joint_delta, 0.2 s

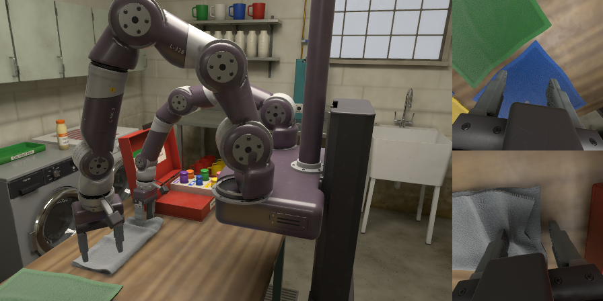R joints -4 69 21 62 18 27 -12, 522 -125 18, 1 14 -99, 1 -99 -14, 63. L joints 26 18 32 115 31 14 -97, 349 301 196, 10 -9 -99, -66 -75 1, 62. Torso joints 902. Base. Camera -116 813 623, 31 -91 -29, -94 -33 1

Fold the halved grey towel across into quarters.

R504505504494525500473469 L500500499501499501501500 B500500500
